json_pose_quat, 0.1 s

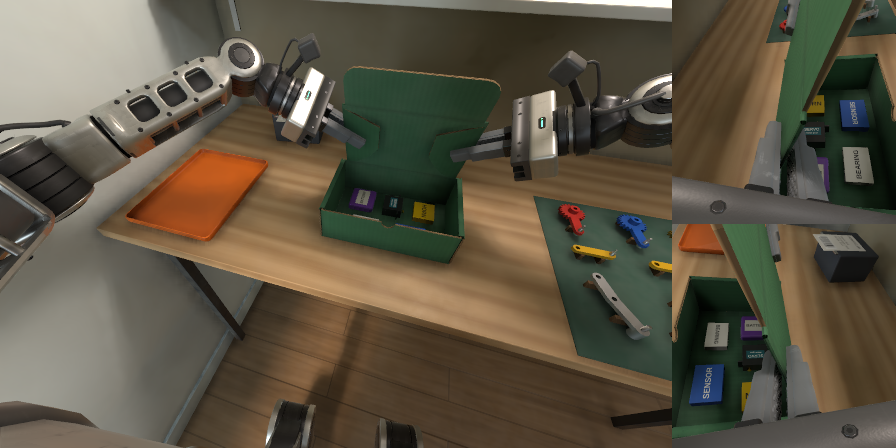R 517 -126 148, 28 82 -50, 93 -11 34, 6. L 537 41 145, 7 -86 -50, -93 12 -35, 7. Base. Head 9 49. Camera 117 13 392, 65 11 -75, 16 -99 0
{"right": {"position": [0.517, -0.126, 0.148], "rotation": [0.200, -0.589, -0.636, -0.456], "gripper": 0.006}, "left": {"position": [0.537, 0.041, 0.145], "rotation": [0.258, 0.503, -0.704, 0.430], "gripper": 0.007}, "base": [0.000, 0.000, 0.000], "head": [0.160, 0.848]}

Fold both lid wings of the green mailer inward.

{"right": {"position": [0.516, -0.125, 0.145], "rotation": [0.201, -0.591, -0.631, -0.460], "gripper": 0.000}, "left": {"position": [0.538, 0.040, 0.144], "rotation": [0.257, 0.505, -0.703, 0.430], "gripper": 0.005}, "head": [0.157, 0.847]}
